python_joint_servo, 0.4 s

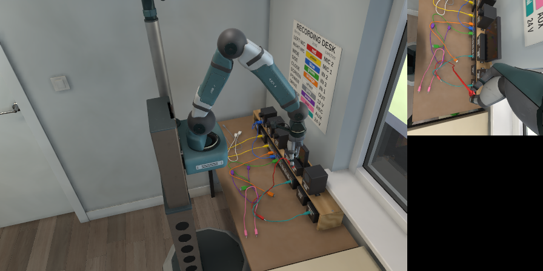R joints 20 17 128 31 -69, 389 -149 341, -34 -47 -81, 57 59 -58, 0, tips 7 37 123, 16 55 126, 7 45 62. Torso joints 772. Base. Camera -76 -1004 1219, 11 79 -60, 98 -20 -9
arm.servo_j([0.354, 0.289, 2.234, 0.542, -1.205])
arm.gripper.move(0.000)
arm.move_thumb(0.007, 0.037, 0.123)
arm.move_index(0.016, 0.055, 0.126)
arm.move_middle(0.007, 0.045, 0.062)
torso.move(0.772)
base.move(0.000, 0.000, 0.000)

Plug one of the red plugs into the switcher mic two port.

arm.servo_j([0.329, 0.079, 2.201, 0.790, -1.254])
arm.move_thumb(0.012, 0.056, 0.117)
arm.move_index(0.020, 0.035, 0.118)
